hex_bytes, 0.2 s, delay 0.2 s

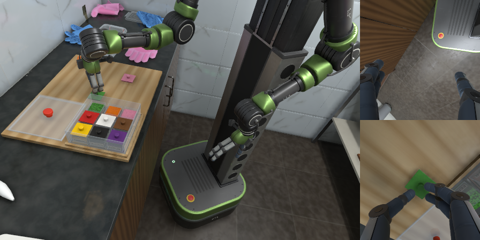R -268 614 750, 0 100 0, 59 0 -81, 17, tips 0 -18 146, 12 16 146, -12 16 146. L 279 750 564, -35 93 -15, 85 38 36, 126, tips 0 75 145, 12 -74 147, -12 -74 147. Base. Camera 1537, 9 71 70, 99 -12 0

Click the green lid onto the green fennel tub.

801806879800800800DE8800800800800800800800800800800800800800800800000800800800800800800800800800800800800
